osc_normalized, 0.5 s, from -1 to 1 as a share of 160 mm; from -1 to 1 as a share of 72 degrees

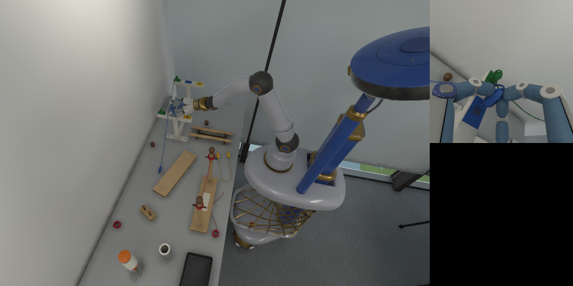R 693 -120 258, 94 1 -34, 10 -97 24, 12, tips 0 -19 134, 9 6 131, -9 7 131. Base. Camera 304 786 1175, 9 -62 -78, -98 -20 5

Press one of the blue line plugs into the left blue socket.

[-0.001, -0.006, -0.052, 0.007, -0.002, 0.000, 1.00, 0.000, 0.000, 0.000, 0.000, 0.000, 0.000, 0.000, 0.000, 0.000, 0.000, 0.000, 0.000]
